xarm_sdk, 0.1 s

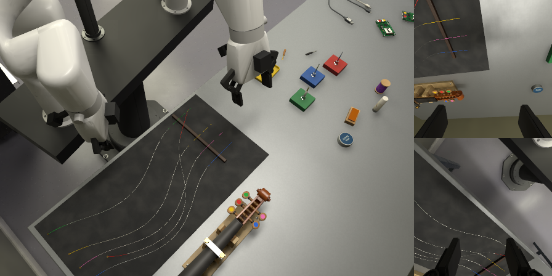R 372 -381 148, 3 12 -99, -59 80 8, 60. L 618 -106 212, 36 -14 -92, 33 95 -2, 89. Camera 768 -605 890, -22 42 -88, 83 55 5
right.set_servo_cartesian([371.9, -381.4, 147.5, 175.4, 5.8, -144.3])
right.set_gripper_position(576)
left.set_servo_cartesian([618.2, -106.4, 211.8, -178.8, 22.5, 161.4])
left.set_gripper_position(850)

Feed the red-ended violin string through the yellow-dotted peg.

right.set_servo_cartesian([388.7, -357.2, 141.4, 174.6, 8.2, -134.9])
right.set_gripper_position(537)
left.set_servo_cartesian([653.9, -121.0, 227.3, -179.7, 28.3, 156.5])
